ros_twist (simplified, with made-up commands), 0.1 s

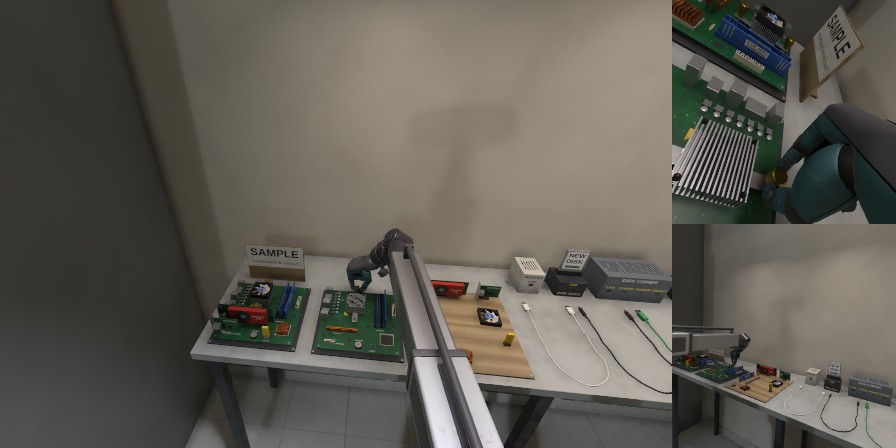R 854 114 44, 0 1 -100, 38 92 1, 0, tips 17 34 123, 16 62 122, 6 35 81, -8 30 74, -17 31 64. Base. Camera 45 173 782, 85 1 -52, 2 -100 0

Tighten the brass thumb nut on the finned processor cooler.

twist: {linear: {x: 0.000, y: 0.000, z: 0.000}, angular: {x: 0.00, y: 0.00, z: 0.00}}
gripper: {position: 0.005}
thumb: {thumb_x: -0.006, thumb_y: -0.016, thumb_z: -0.001}
index: {index_x: -0.004, index_y: 0.014, index_z: 0.000}
middle: {middle_x: 0.000, middle_y: 0.000, middle_z: 0.000}
ring: {ring_x: 0.000, ring_y: 0.000, ring_z: 0.000}
little: {little_x: 0.000, little_y: 0.000, little_z: 0.000}
cmd_vel: {linear: {x: 0.000, y: 0.000}, angular: {z: 0.00}}
